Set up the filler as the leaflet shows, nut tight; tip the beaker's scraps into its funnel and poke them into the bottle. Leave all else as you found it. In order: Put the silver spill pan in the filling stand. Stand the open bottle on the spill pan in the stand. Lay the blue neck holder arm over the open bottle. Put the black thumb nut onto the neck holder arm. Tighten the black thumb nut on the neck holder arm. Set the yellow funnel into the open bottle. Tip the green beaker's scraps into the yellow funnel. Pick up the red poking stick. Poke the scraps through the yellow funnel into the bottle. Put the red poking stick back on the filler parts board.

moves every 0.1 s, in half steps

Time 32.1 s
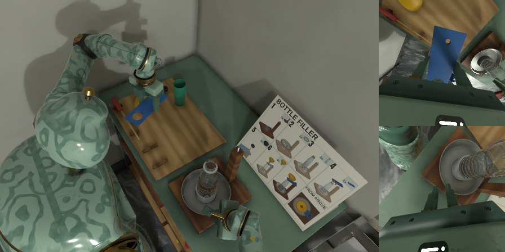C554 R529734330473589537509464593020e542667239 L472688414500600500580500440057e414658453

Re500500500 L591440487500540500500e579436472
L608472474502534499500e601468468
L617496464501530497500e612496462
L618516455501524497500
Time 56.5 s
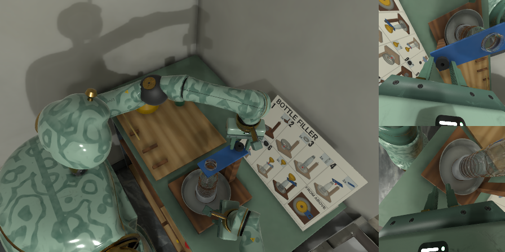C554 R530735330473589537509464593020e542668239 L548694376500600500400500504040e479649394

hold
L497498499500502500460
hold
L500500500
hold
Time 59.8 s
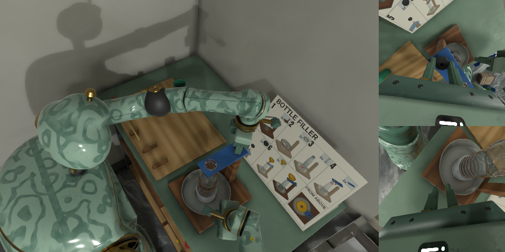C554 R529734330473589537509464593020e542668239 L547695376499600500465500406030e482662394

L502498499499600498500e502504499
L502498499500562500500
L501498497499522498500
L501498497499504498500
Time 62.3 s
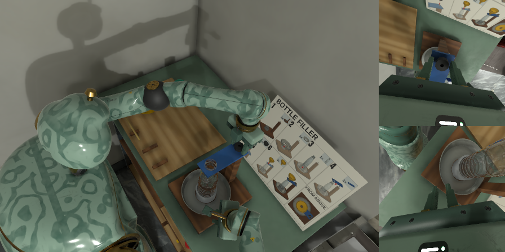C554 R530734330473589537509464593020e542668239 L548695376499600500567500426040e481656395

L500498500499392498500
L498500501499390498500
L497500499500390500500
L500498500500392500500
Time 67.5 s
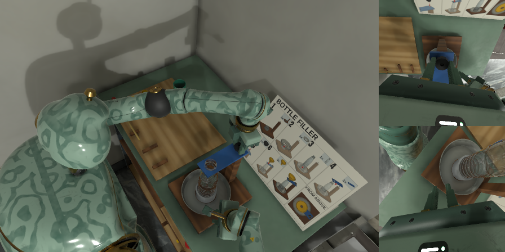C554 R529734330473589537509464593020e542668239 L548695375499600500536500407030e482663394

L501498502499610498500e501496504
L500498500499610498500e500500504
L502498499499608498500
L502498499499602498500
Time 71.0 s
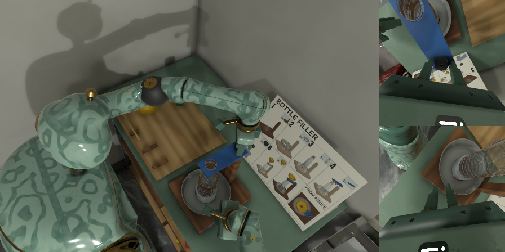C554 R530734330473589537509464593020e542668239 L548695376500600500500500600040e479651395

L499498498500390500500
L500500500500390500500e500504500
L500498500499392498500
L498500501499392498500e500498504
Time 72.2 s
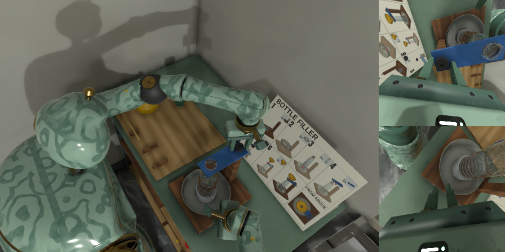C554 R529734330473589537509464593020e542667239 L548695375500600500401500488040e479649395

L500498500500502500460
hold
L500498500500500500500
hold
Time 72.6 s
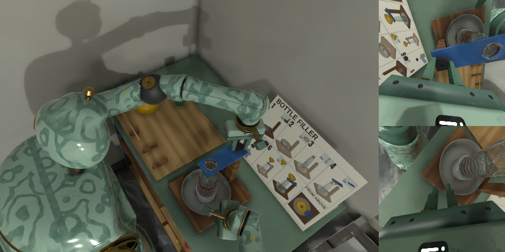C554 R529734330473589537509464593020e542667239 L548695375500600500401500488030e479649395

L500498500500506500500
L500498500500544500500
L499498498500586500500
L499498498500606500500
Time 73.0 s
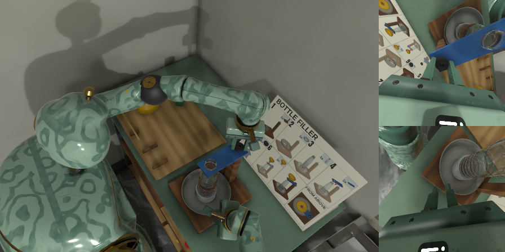C554 R529734330473589537509464593020e542667239 L548695375500600500400500510030e479650395

L499498498500610500500
L499498498500610500500
L497498499500610500500
L497498499500610500500
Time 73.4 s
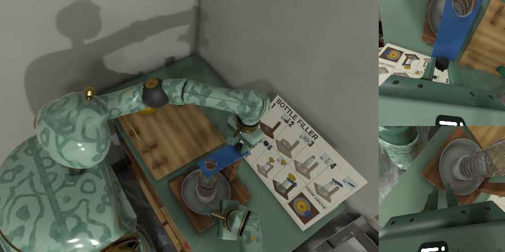C554 R530735330473589537509464593020e542667239 L548695375500600499446500584030e480655396

L497498499500610500500
L497498499500608500500
L497498499502608499500
L497498499502610499500
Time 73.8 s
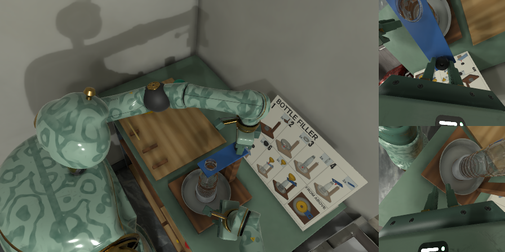C554 R530735330473589537509464593020e542667239 L548695375500600499523501597030e481659395

L497498499500610500500
L496498501502610499500
L496498501502610499500
L498498501502610499500e501504497
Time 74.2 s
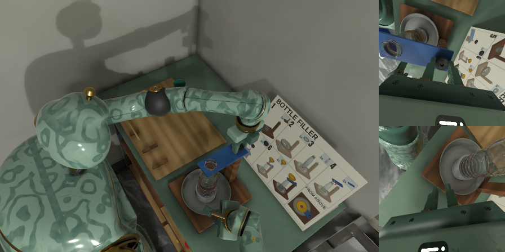C554 R530735329473589537509464593020e542667239 L548695375500600499587501550030e482662394

L498498501502608499500
L498498501502608499500e500500500
L499498503500610500500e497496503
L499498503500610500500
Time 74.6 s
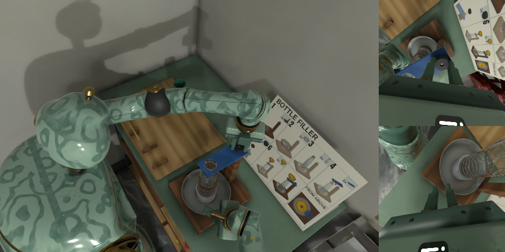C554 R529734330473589537509464593020e542667239 L548695375499600500596500472030e482662394

L499498503500610500500e498502501
L501498502499610498500e501498502
L501498502499608498500e498496505
L501498502499608498500
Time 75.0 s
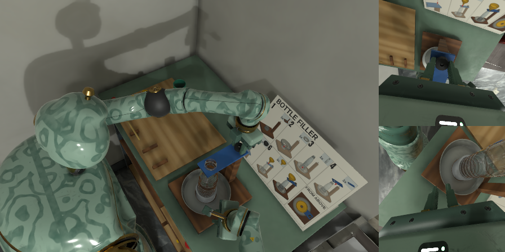C554 R529734330473589537509464593020e542667239 L548695375499600500555500417030e482662394

L500498500499610498500e501500504
L500498500499610498500
L502498499500610500500e497498499
L502498499500610500500
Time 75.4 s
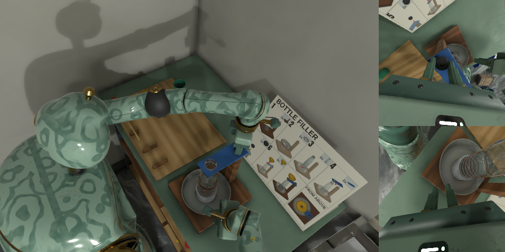C554 R529734330473589537509464593020e542667239 L548695376500600500468500405030e482663394

L502498499500602500500
L501498497500564500500
L499496498500524500500
hold
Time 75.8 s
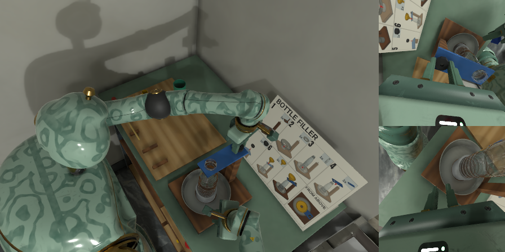C554 R529734330473589537509464593020e542667239 L548696376500600500428500431030e482664394

hold
L499498498500500500500
hold
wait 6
L500498500500498500510
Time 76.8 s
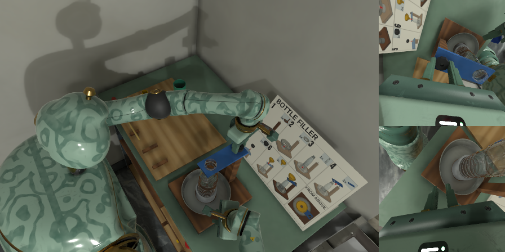C554 R529734330473589537509464593020e542667239 L548696376500600500427500432030e482664394

L499498498500494500500
L499498498500482500500
L499498498500446500500
L500498500499410498500
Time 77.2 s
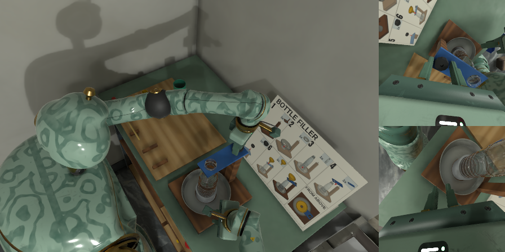C554 R530734330473589537509464593020e542667239 L548695375500600500448500414040e482663393

L498500501499392498500
L498500501500388500500
L498498501500388500500
L499498498500390500500
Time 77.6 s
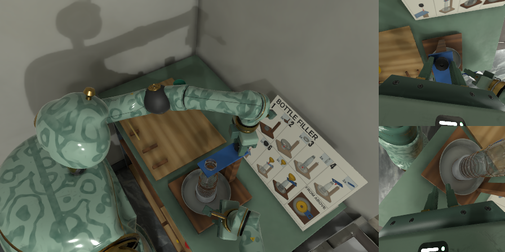C554 R530735330473589537509464593020e542667239 L548695375500600500527500404040e481660395

L498498501500390500500
L498498501500388500500
L498498501499388498500
L498500501499388498500e494474507
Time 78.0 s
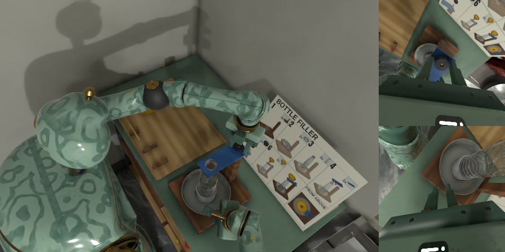C554 R530735330473589537509464593020e542667239 L548695375500600500589500455040e480657396

L498500501500390500500
L498498501498396501500
L499498498498434501500
L500498500500476500500
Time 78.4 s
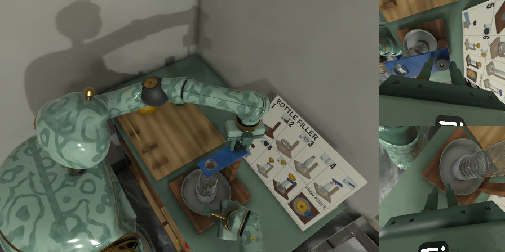C554 R530735330473589537509464593020e542667239 L548695375500600499599500513040e480653396

hold
hold
L498500501500500500460
hold
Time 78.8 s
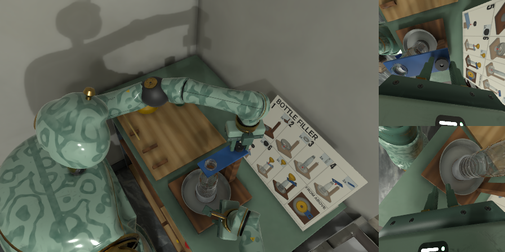C554 R530734330473589537509464593020e542667239 L548695375500600500599500513030e480653396

hold
hold
L498498501500508500500
L498498501500542500500
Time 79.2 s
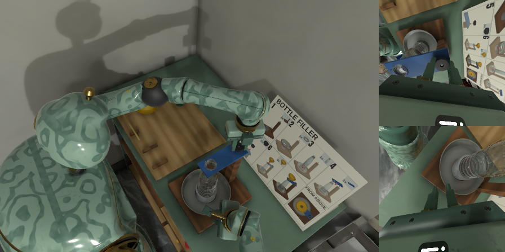C554 R530735330473589537509464593020e542667239 L548695375500600500600500508030e480653396

L497498499500578500500
L497498499500596500500
L497498499500600500500
L497498499500600500500
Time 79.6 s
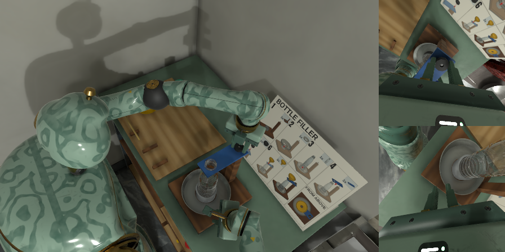C554 R530735330473589537509464593020e542667239 L548695375500600500581500442030e480656396

L497498499500596500500
L497498499500496500500
hold
hold
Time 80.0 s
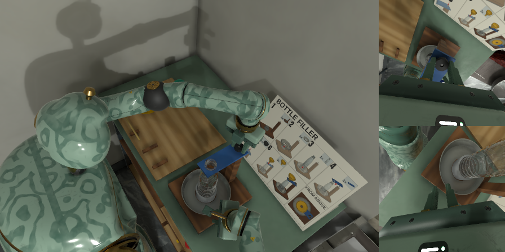C554 R530734330473589537509464593020e542667239 L548695375500600500576500435030e481657396

hold
hold
L497498499500512500500
L497498499500526500500
L497498499500534500500
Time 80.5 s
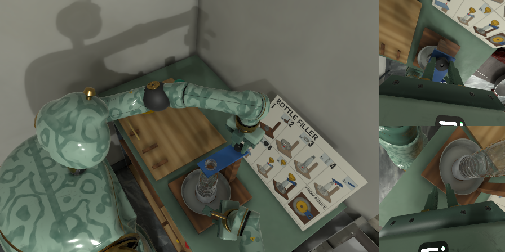C554 R530735330473589537509464593020e542667239 L548695375500600500573500432030e481658396

L497498499500534500500
L497498499500536500500
L497498499500534500500
L498498501500524500500
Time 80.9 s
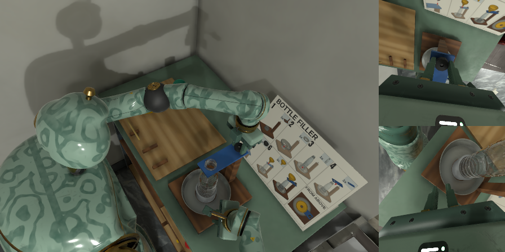C554 R530734330473589537509464593020e542667239 L548695375500600500554500416030e481659396

hold
hold
L497498499500504500526
hold
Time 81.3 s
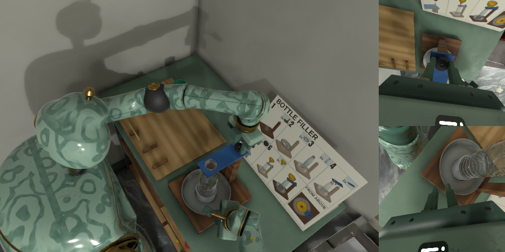C554 R530734330473589537509464593020e542667239 L548695375500600500551500414030e481659395

hold
hold
L498498501
L497486503
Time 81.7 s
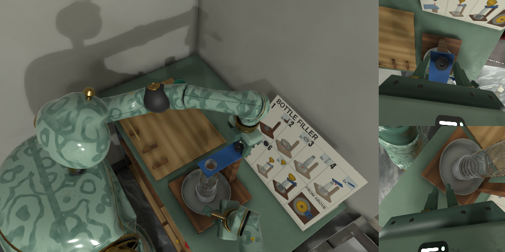C554 R530735330473589537509464593020e542667239 L548695375500600500549500413056e481659396

L494472507500502500500
L481460522501506497500
L464458541500510496500
L444470566500514494500
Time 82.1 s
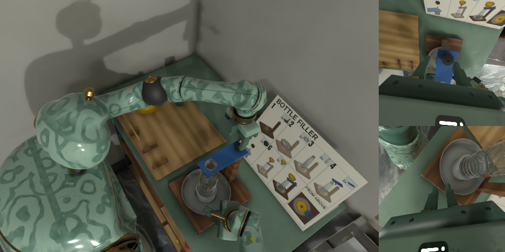C554 R530734329473589537509464593020e542667239 L544688380502600500546499411056e478656403

L429486585500516494500
L420504593500516496500
L416516594500516496500
L413522593501516497500
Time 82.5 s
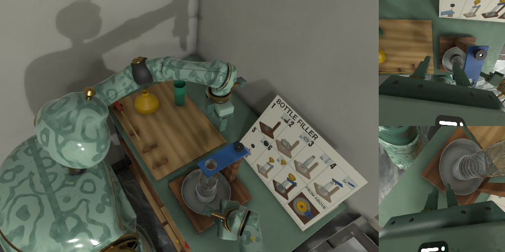C554 R529734330473589537509464593020e542667239 L531687396507600500536498407056e464660428

L413526593503516497500
L413530591503514497500
L413530591501512497500
L412532589501512497500
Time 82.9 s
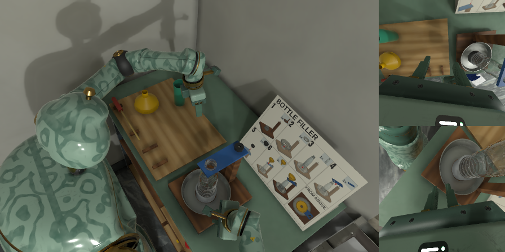C554 R529734330473589537509464593020e542667239 L510694418512599501525498403056e444668445

L411534587501512497500
L410536585501510497500
L408538584501508497500
L407540582502508499500
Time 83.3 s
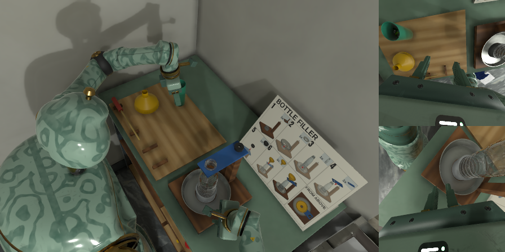C554 R530734330473589537509464593020e542667239 L492701436515599501518498402056e421678453

L410540584502508499500e391540507
L409542582502508499500
L409544582502506499500
L408544580502504499500
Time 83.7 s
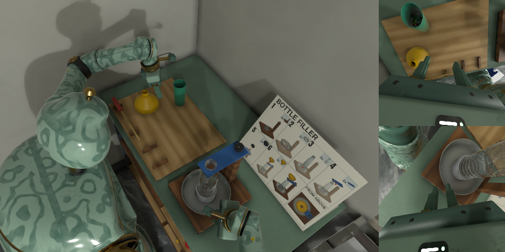C554 R530734330473589537509464593020e542667239 L472710453516599501512499401056e397684453

L410548579502504499500
L416552572502504499500
L428552564
L449542547502502499500
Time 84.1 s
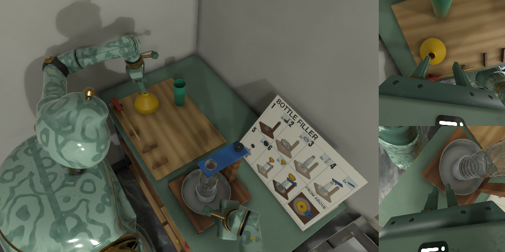C554 R529734330473589537509464593020e542667239 L455721468517599501510500400056e378681449

L468530529
L484518515
L491508505
L496502501
